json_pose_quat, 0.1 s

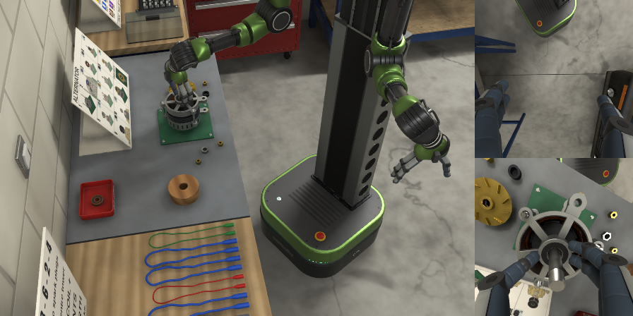R 466 -349 142, -1 3 -100, 0 100 3, 41, tips 0 -29 145, 12 29 147, -12 29 146. L 198 480 256, 0 0 -100, -81 59 0, 126, tips 0 75 145, 12 -74 147, -12 -74 147. Base. Camera 1175 893 1439, -40 -52 -76, -77 63 -3
{"right": {"position": [0.466, -0.349, 0.142], "rotation": [0.005, -0.001, -1.000, -0.016], "gripper": 0.041, "thumb": [0.000, -0.029, 0.145], "index": [0.012, 0.029, 0.147], "middle": [-0.012, 0.029, 0.146]}, "left": {"position": [0.198, 0.480, 0.256], "rotation": [0.000, -0.453, 0.891, -0.001], "gripper": 0.126, "thumb": [0.000, 0.075, 0.145], "index": [0.012, -0.074, 0.147], "middle": [-0.012, -0.074, 0.147]}, "base": [0.000, 0.000, 0.000]}

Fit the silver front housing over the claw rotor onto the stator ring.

{"right": {"position": [0.465, -0.349, 0.134], "rotation": [0.006, -0.001, -1.000, -0.016], "gripper": 0.026, "thumb": [0.000, -0.011, 0.139], "index": [0.012, 0.012, 0.142], "middle": [-0.012, 0.013, 0.142]}}
